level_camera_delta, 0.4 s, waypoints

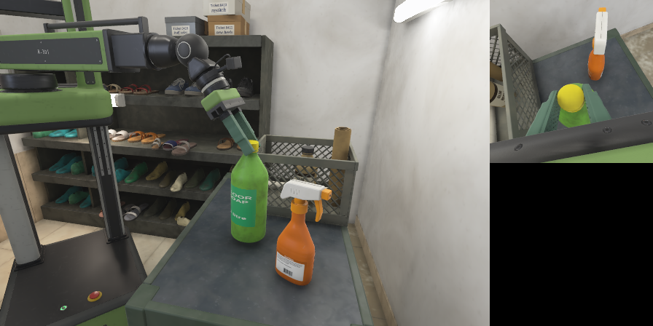R 17 168 591, 54 82 -21, -36 0 -93, 37. Camera 425, 0 33 94, 100 -1 0

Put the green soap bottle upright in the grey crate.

R500398501499500497464
